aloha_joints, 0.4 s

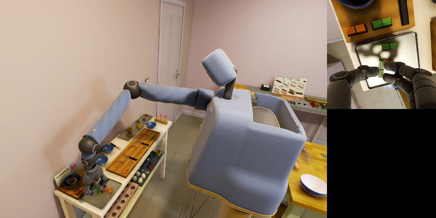R joints 97 -11 -115 82 -68 11 -67, 667 285 53, -1 -5 -100, -33 -94 5, 7, tips 0 -16 158, 15 14 160, -15 14 160. Torso joints 780. Base. Camera 74 839 994, 30 -84 -46, -93 -36 5
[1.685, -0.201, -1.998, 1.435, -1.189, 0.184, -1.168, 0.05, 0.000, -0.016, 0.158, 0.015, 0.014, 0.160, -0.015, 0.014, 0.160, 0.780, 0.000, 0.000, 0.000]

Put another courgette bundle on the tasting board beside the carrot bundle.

[1.700, 0.006, -1.971, 1.687, -1.197, 0.129, -0.659, 0.00, 0.000, -0.014, 0.157, 0.015, 0.012, 0.158, -0.015, 0.011, 0.158, 0.780, 0.000, 0.000, 0.001]
